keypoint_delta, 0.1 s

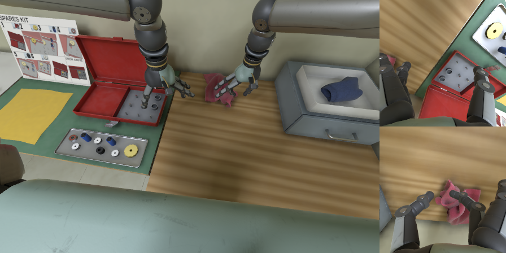R 216 473 464, 0 100 0, -100 0 -4, 31, tips 0 -27 144, 23 102 129, 0 21 145, -23 101 130. L -94 415 375, -1 100 0, -94 -1 -35, 126, tips 0 75 145, 23 -102 129, 0 -74 146, -23 -102 130. Base. Camera 586, 0 85 53, 100 0 0

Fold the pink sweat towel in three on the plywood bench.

R491512506505500499495500506t500500501i500501500m500505501r500500500 L500500500500500500500500500t500500500i500500500m500500500r500500500 B500500500
